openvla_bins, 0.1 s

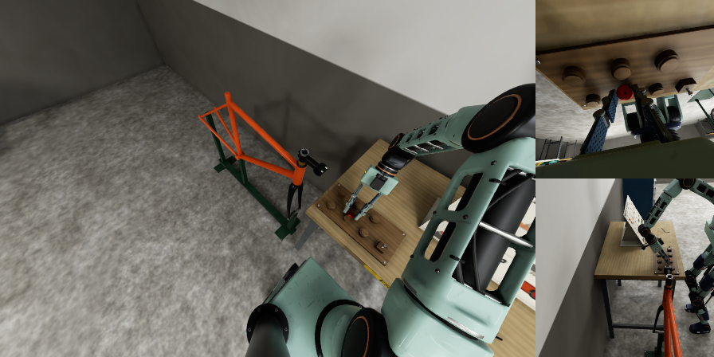R 332 126 692, -36 81 46, 78 53 -33, 34. Base. Camera 684, 0 -53 -85

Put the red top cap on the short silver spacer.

126 120 118 128 128 128 46 128 128 128
